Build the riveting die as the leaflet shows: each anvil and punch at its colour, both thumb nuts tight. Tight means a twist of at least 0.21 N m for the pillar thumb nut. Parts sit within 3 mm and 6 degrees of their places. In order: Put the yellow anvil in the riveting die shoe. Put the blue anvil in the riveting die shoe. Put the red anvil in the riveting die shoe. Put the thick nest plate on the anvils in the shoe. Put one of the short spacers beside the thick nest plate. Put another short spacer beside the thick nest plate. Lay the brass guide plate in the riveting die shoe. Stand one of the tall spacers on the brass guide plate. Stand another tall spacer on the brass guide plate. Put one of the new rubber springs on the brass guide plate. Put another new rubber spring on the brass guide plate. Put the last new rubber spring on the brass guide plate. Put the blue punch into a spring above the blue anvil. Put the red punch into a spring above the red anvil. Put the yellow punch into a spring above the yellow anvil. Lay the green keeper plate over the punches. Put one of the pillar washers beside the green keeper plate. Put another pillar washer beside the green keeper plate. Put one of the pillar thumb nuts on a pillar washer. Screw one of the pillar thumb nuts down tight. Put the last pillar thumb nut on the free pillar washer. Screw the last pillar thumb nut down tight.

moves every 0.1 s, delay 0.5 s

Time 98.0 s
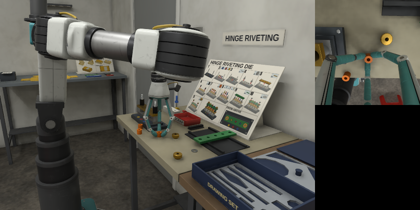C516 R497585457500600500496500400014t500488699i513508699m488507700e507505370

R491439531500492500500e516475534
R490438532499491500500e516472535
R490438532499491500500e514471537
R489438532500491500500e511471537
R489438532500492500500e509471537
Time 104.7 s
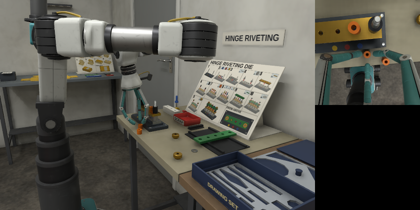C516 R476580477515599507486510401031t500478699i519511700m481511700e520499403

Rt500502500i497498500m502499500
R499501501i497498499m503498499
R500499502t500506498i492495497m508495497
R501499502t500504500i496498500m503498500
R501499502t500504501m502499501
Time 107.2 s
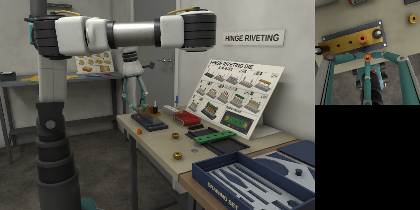C516 R478567485516599505466510406015t500485699i512508699m490506699e520493410

Rm509496497
hold
hold
R499499500
hold
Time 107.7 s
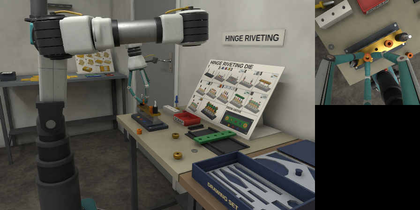C516 R481565504517599500448509415015t500485699i512508699m490506698e520490431

R499501500499500502500
R499503501498500503500i488491495m509497497
R500504501498500503500
R499503501
R499503501
R499503501
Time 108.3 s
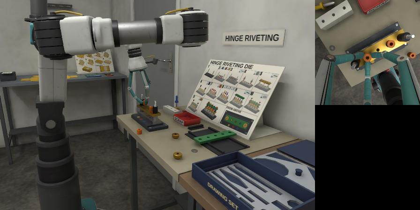C516 R481566504517598501448510415014t500485699i513508699m490506698e520490431

R499503501
R499503500t500506498i491493496m507498498
Rt500502499i497498499m502499499
Rt500499500i501500500m499500500
Rt500499500i501501500m499501500
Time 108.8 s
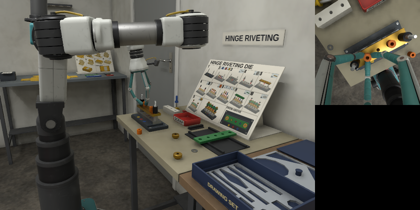C516 R481567504514599499448507415014t500485699i512508699m490506698e520492431

Rt500498500i502501500m499501500
Rt500498500i502501500m498501500
Rt500498500m498501500
Rm497502500
Ri501500500m497502500
Rm497502501
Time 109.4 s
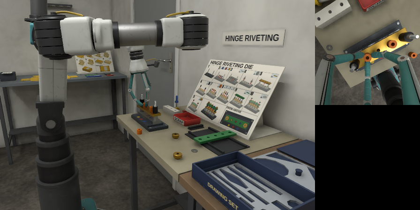C516 R481569504514599499448507415020t500482699i515510699m488507699e520492431

Ri501500500m498501501
Rt500499500
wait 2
R498489501499498501500
R498480498499495501500t500498500i502501500m498501500
R498477485499489503500
R497483468498485504500m498501500
R497497451498482505500
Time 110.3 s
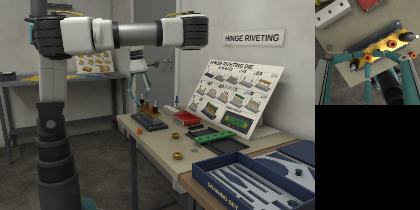C516 R481569504514599499448507415026t500480699i517510699m483510700e520492431

R496509441498482505500
R495518437499482505500
R494521436499482505500
R494525438499482505500e485517424
R494529444499482505500e481517429
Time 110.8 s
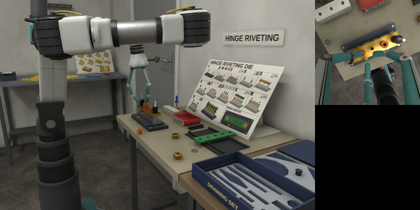C516 R480562495510599499461503408030t500478699i519511699m481511700e521490421

R496531461499485504500e484515446
R497529479499489503500e489516469
R498520493499493502500
hold
hold
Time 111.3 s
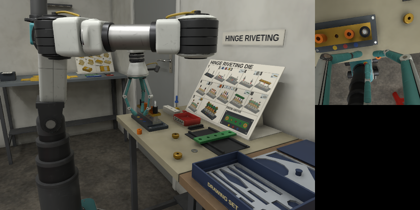C516 R478571472504600500483501401030t500478699i519511699m481511700e518496397

hold
hold
R499504501
R499509501
R499513501
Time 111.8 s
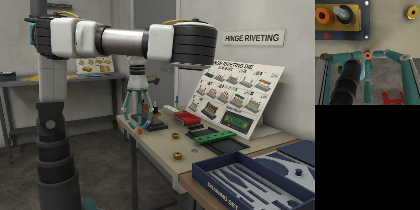C516 R477580464500600500496500400030t500478699i519511699m481511700e514502384

R499513500
R499510500
hold
hold
Rt500502500i498498500m502498500
Rt500507500i493496500m507495500
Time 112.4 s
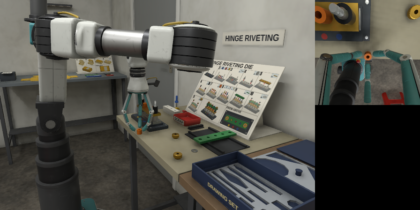C516 R477582464500600500496500400030t500478699i519511699m481511700e514503385

Rt500500501i499499499m502499499
Rt500504499i493496498m507496498
Rt500502500i498499500m502499500
Rt500505500m502499501
Rt500499500
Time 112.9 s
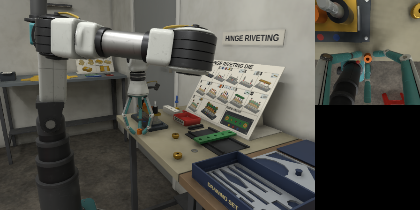C516 R477585464500600500496500400030t500479699i518511699m482511700e514505384

Rt500503498i494497497m506497497
Rt500507497i489493495m512493495
Rt500508498i490494496m510494496
hold
Rt500507498i491496497
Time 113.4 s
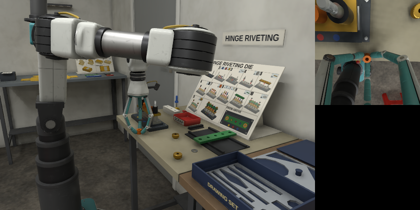C516 R478585464500600500496500400018t500484699i513507699m487507699e514505384

hold
hold
R499489502500505500500
R500479504500511500500
R501469509500517500500
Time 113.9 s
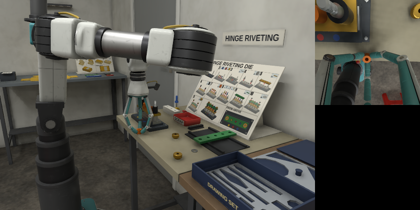C516 R478585464500600500496500400015t500485699i512506698m489506698e514505384

R502464515500521500500
R504463524500523500500e507481521
R505465532500524500500
R506468537500525500500
R507470540500525500500
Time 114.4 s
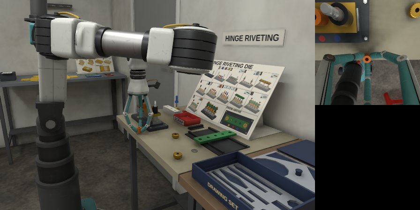C516 R478581465500600500489500401015t500485698i512506698m489507699e515503385

R508470541500525500500
R508472541500525500500
R507478539500525500500
R506487534500525500500
R505499527500525500500
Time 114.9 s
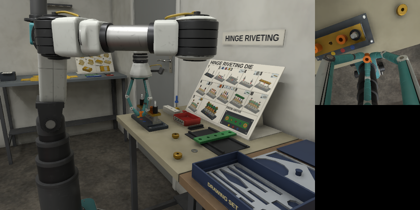C516 R480569474500600500460500408015t500485698i512506698m489507699e518497395

R503510521500524500500
R502518514500522499500
R501521508500518499500e501508503
R499516504501512499500
hold
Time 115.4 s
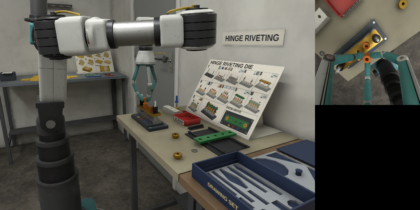C516 R484559492499600499428499431015t500485698i511506698m489507699e520491412

hold
hold
hold
hold
R499500500
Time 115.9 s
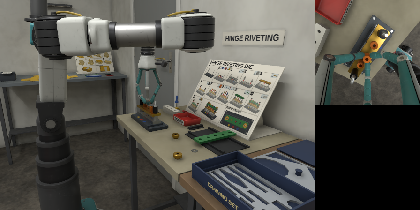C516 R485565496500600499412499452015t500485698i511506698m489507699e521493416

R499501500
R499502500
R499502500
R499502500
R499503500
R498503501
R498504501
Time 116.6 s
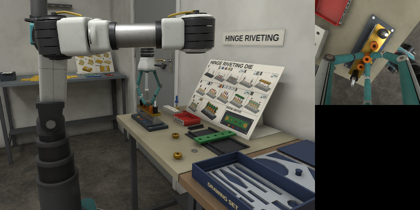C516 R485566496500600500411500453015t500485698i511506698m489507699e521494415

R498504501
R499503500t500506498i493498498m506495497
R499502500t500502499i498499499m502498499
Rt500499500i501500500m499500500
Rt500498500m499501500
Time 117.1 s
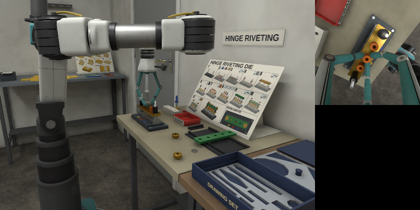C516 R485568496500600500412500453015t500485698i511506698m489507699e521495415

Rt500498500i502501500m499501500
hold
hold
Ri502501500m498501500
Rt500499501i502501501m497502501
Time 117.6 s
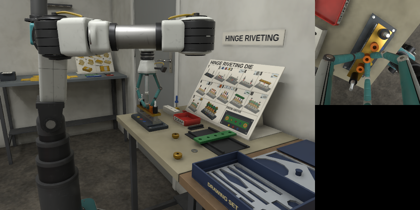C516 R485569496500600500412500453019t500483698i513507698m487508699e521496415

Ri502501501
Rt500499501
Rt500499500
Rm499500500
R499493501499498500500
R500484502499496500500i501501500
R504471509500491500500t500501500i499499500m503499499
R511460519500484500500t500506498i492495497m509495497
R520460533500480500500t500501500i498499500m502499500
R528470546500478500500t500506499i492496498m508495498
R534483554500479500500t500498502i504502502m496502502
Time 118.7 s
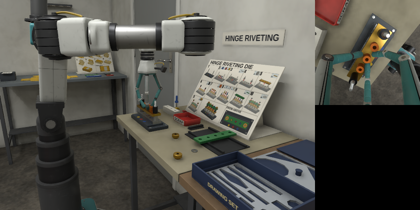C516 R485569496500600500412500453025t500480699i516509699m483510700e521495415

R537491558500480500500m496502501
R538495559500481499500t500497501
R538497560501481499500
R538499560501481499500
R538500560501481499500
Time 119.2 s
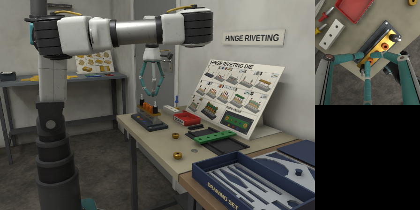C516 R491556505500600500424499435015t500484699i512507698m489507698e521489422

R537507557501480499500
R533519552501479499500
R525529540501480499500
R516534525501483498500
R507528512501489498500
